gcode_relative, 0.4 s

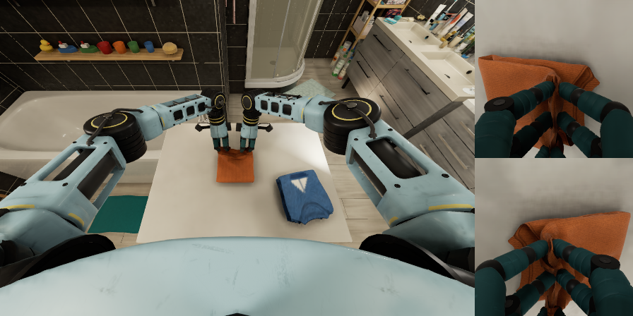R 506 -38 72, -26 9 -96, -96 -1 26, 0, tips 19 -11 129, 19 4 131, -19 9 133, -19 -5 131. L 508 64 74, -26 -9 -96, 97 0 -26, 0, tips 18 11 130, 19 -6 131, -19 -7 132, -19 10 132. Base. Head 0 60. Camera 122 0 658, 50 0 -87, 0 -100 0

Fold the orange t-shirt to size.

T1 G91 G1 X8.0 Y0.6 Z-20.9 A0.1 B0.9 C0.0 S0.0
T2 G91 G1 X8.7 Y-0.1 Z-20.7 A-0.1 B0.7 C0.0 S0.0
